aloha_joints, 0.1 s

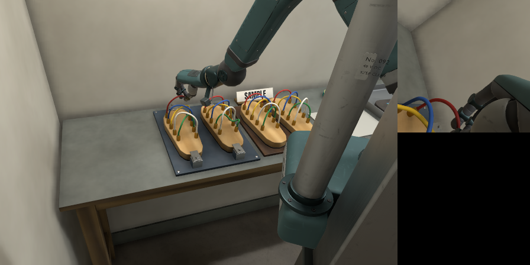R joints -59 40 115 -33 -16, 370 521 107, 33 23 -92, 29 90 33, 0, tips 16 39 124, 22 54 124, 4 49 122. Torso joints 683. Base. Camera -437 279 612, 77 18 -61, 27 -96 6
[-1.026, 0.702, 2.012, -0.578, -0.283, 0.00, 0.016, 0.039, 0.124, 0.022, 0.054, 0.124, 0.004, 0.049, 0.122, 0.683, 0.000, 0.000, 0.000]

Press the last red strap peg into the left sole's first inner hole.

[-1.013, 0.714, 2.016, -0.584, -0.123, 0.00, 0.016, 0.041, 0.124, 0.021, 0.050, 0.123, 0.004, 0.052, 0.123, 0.683, 0.000, 0.000, 0.000]
